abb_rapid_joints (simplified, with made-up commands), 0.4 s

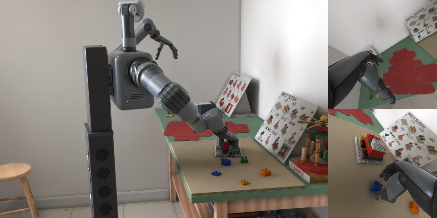R joints 4 83 -49 132 18 -35 53, 424 -232 52, 0 0 -100, 91 42 0, 45, tips 17 16 124, 26 78 124, 6 78 124, -13 40 67. L joints -28 73 70 126 93 -97 15, 363 486 447, 0 0 -100, -100 0 0, 96, tips 17 13 122, 29 -106 123, 6 -107 125, -18 -107 121. Torso joints 680. Base. Camera -284 -1768 629, 26 94 -21, 96 -27 -3
T_ROB_R: MoveAbsJ [4.0,82.8,-49.4,131.8,18.4,-35.3,52.9], v10, fine, tool0;
T_ROB_R: g_MoveTo 45.3;
T_ROB_R: Set_thumb [16.8,15.8,123.6];
T_ROB_R: Set_index [26.3,77.7,124.4];
T_ROB_R: Set_middle [5.6,77.7,124.3];
T_ROB_R: Set_ring [-13.1,40.0,66.8];
T_ROB_L: MoveAbsJ [-28.2,72.8,70.1,125.7,93.0,-96.6,15.2], v10, fine, tool0;
T_ROB_L: g_MoveTo 96.0;
T_ROB_L: Set_thumb [16.9,12.7,121.9];
T_ROB_L: Set_index [29.1,-106.0,123.5];
T_ROB_L: Set_middle [5.6,-107.0,124.6];
T_ROB_L: Set_ring [-18.0,-107.0,121.0];
Set_torso [679.9];
Set_base [0.0,0.0,0.0];

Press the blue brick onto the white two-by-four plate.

T_ROB_R: MoveAbsJ [3.3,80.7,-50.1,130.0,16.6,-35.0,52.6], v40, fine, tool0;
T_ROB_R: g_MoveTo 43.9;
T_ROB_R: Set_thumb [16.9,17.9,123.6];
T_ROB_R: Set_index [26.2,76.7,124.4];
T_ROB_R: Set_middle [5.6,76.8,124.4];
T_ROB_R: Set_ring [-13.1,40.0,66.9];
